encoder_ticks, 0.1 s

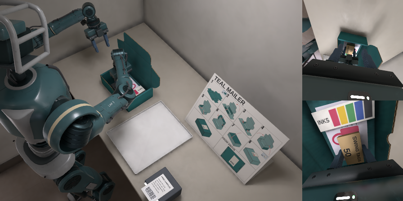R joints 59 -11 -76 46 54 -83 -27, 493 82 45, 0 -1 -100, -99 13 0, 54. L joints 52 40 -41 84 76 -101 -67, 511 239 195, -4 -31 -95, 99 -14 0, 58. Torso joints 477. Base. Camera -103 -720 1234, 42 41 -81, 69 -73 -2
2722,1921,1188,2567,2667,1103,1738,54,2643,2503,1586,3007,2909,901,1289,58,477,0,0,2048

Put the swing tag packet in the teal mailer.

2710,1911,1186,2535,2658,1131,1730,52,2643,2503,1586,3007,2909,901,1289,58,477,0,0,2048
